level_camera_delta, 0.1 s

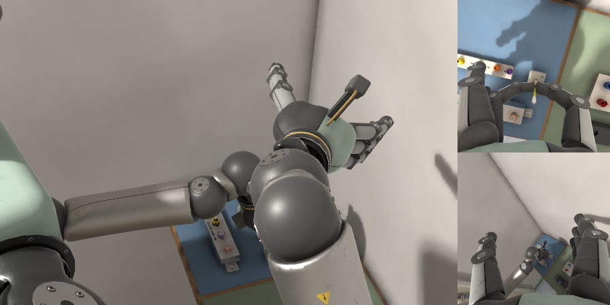R 127 557 698, 27 29 92, 84 40 -38, 126, tips 0 -75 145, 23 74 147, 0 74 147, -23 74 147. L 97 1069 921, 28 94 18, 46 3 -89, 0, tips 0 10 128, 23 -83 143, 0 -4 130, -23 -85 142. Base. Camera 1902, 1 67 74, 100 -1 0

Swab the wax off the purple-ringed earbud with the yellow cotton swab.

R500500500500500500500 L494485502500500500500t500492495i500502501m500512492r500502501 B500500500
